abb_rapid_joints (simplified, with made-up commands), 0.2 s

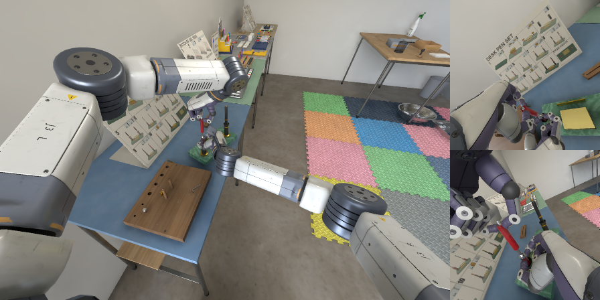R joints 63 1 -86 71 -1 -42 148, 654 221 872, 29 85 -44, 94 -33 0, 1, tips 18 34 106, 19 56 108, 7 44 63, -10 42 57, -21 41 51. L joints 104 17 -113 66 80 -106 128, 649 214 962, -2 6 -100, -8 -99 -6, 2, tips 18 -34 106, 18 -57 108, 6 -45 63, -10 -43 56, -22 -42 51. Torso joints 632. Head 12 44. Camera 131 17 1348, 71 15 -69, 20 -98 0
T_ROB_R: MoveAbsJ [63.5,0.9,-86.1,71.5,-0.9,-41.7,147.8], v10, fine, tool0;
T_ROB_R: g_MoveTo 1.1;
T_ROB_R: Set_thumb [17.7,34.3,106.1];
T_ROB_R: Set_index [19.4,56.3,107.9];
T_ROB_R: Set_middle [6.6,44.5,62.8];
T_ROB_R: Set_ring [-10.2,41.7,56.5];
T_ROB_R: Set_little [-21.4,41.1,51.3];
T_ROB_L: MoveAbsJ [104.0,17.1,-112.9,66.4,79.8,-106.3,128.3], v10, fine, tool0;
T_ROB_L: g_MoveTo 2.1;
T_ROB_L: Set_thumb [18.2,-34.1,106.4];
T_ROB_L: Set_index [18.4,-56.9,107.8];
T_ROB_L: Set_middle [6.5,-45.4,62.9];
T_ROB_L: Set_ring [-9.9,-43.3,55.5];
T_ROB_L: Set_little [-21.8,-41.9,50.5];
Set_torso [632.5];
Set_head [11.8,43.7];

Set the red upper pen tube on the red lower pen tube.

T_ROB_R: g_MoveTo 0.0;
T_ROB_R: Set_thumb [18.5,42.6,102.1];
T_ROB_R: Set_index [20.5,47.9,103.2];
T_ROB_R: Set_middle [6.6,44.1,63.0];
T_ROB_R: Set_ring [-10.3,42.8,55.9];
T_ROB_R: Set_little [-21.0,41.2,51.1];
T_ROB_L: MoveAbsJ [103.3,17.1,-113.0,66.5,79.4,-105.8,128.8], v40, fine, tool0;
T_ROB_L: g_MoveTo 0.0;
T_ROB_L: Set_thumb [18.4,-42.2,103.3];
T_ROB_L: Set_index [20.4,-47.0,101.0];
T_ROB_L: Set_middle [6.5,-45.5,62.9];
T_ROB_L: Set_ring [-10.1,-43.6,55.3];
T_ROB_L: Set_little [-21.4,-41.9,50.5];
